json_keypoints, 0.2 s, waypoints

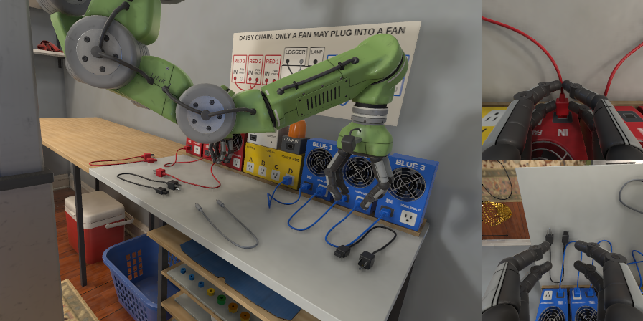R 369 -456 154, 9 0 -100, 0 100 0, 37, tips 18 -26 147, 18 27 147, -18 26 147, -18 -26 147. L 601 157 49, 2 1 -100, 3 100 1, 0, tips 19 6 148, 18 -9 147, -18 -16 146, -18 16 145. Base. Camera -188 -612 344, 74 62 -26, 65 -75 9
{"right": {"points": [358.5, -455.3, 273.3, 369.3, -484.1, 153.9, 369.1, -427.3, 153.7], "thumb": [18.2, -26.3, 146.9], "index": [18.4, 26.5, 146.6], "middle": [-18.4, 26.3, 146.8], "ring": [-18.4, -25.9, 146.7]}, "left": {"points": [599.2, 156.0, 168.5, 601.8, 166.7, 48.6, 601.2, 146.7, 48.4], "thumb": [18.9, 6.0, 147.6], "index": [18.4, -9.4, 146.9], "middle": [-18.4, -15.6, 145.6], "ring": [-18.4, 15.6, 145.4]}, "base": [0.0, 0.0, 0.000]}

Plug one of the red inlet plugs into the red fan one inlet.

{"right": {"points": [359.1, -455.4, 273.0, 369.9, -484.3, 153.6, 369.7, -427.2, 153.4], "thumb": [18.2, -26.4, 146.9], "index": [18.4, 26.4, 146.7], "middle": [-18.4, 26.8, 147.0], "ring": [-18.4, -25.8, 146.8]}, "left": {"points": [601.0, 156.1, 169.5, 604.2, 167.0, 49.7, 603.7, 146.9, 49.5], "thumb": [18.4, -26.3, 125.9], "index": [18.4, 32.6, 116.4], "middle": [-18.4, 24.4, 120.9], "ring": [-18.4, -24.4, 120.7]}, "base": [0.2, 0.0, 0.000]}
